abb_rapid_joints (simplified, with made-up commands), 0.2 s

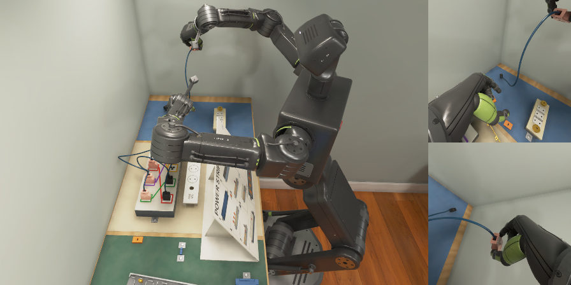R joints 112 32 -87 90 59 -102 36, 568 -222 1177, 2 -53 -85, 100 3 1, 18, tips 15 24 124, 15 67 125, 7 46 62, -10 44 55, -22 42 50. L joints 105 31 -114 104 66 -24 97, 510 -40 1003, -14 -64 -76, -98 19 2, 28, tips 15 -17 124, 15 -76 126, 6 -43 75, -10 -40 66, -21 -39 59. Torso joints 410. Base. Camera -23 814 1768, 31 -65 -70, -90 -44 1
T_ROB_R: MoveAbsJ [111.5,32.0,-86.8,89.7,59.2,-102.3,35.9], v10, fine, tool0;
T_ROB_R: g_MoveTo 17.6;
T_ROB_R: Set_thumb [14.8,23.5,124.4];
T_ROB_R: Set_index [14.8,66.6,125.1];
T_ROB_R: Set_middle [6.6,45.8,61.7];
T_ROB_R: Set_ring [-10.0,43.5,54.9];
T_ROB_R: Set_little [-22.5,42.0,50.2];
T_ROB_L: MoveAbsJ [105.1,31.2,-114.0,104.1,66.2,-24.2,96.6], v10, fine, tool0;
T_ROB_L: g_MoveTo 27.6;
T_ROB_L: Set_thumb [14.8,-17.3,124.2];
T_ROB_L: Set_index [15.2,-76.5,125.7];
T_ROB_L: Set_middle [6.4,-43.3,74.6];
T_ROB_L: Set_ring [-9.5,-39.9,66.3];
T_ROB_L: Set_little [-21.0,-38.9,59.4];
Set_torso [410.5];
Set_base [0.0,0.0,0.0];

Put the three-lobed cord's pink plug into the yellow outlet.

T_ROB_R: MoveAbsJ [115.7,36.2,-83.0,90.8,64.6,-105.0,34.1], v300, fine, tool0;
T_ROB_R: g_MoveTo 2.6;
T_ROB_R: Set_thumb [16.8,45.5,118.4];
T_ROB_R: Set_index [17.8,46.6,119.1];
T_ROB_R: Set_middle [6.6,44.8,62.7];
T_ROB_R: Set_ring [-10.0,43.5,55.9];
T_ROB_R: Set_little [-22.2,41.7,50.2];
T_ROB_L: MoveAbsJ [97.7,26.8,-112.1,98.2,58.3,-23.0,100.3], v300, fine, tool0;
T_ROB_L: g_MoveTo 28.2;
T_ROB_L: Set_thumb [15.0,-16.6,124.2];
T_ROB_L: Set_middle [6.4,-43.4,75.0];
T_ROB_L: Set_ring [-9.5,-39.9,66.5];
T_ROB_L: Set_little [-20.8,-38.9,59.4];
Set_base [0.0,0.1,0.0];
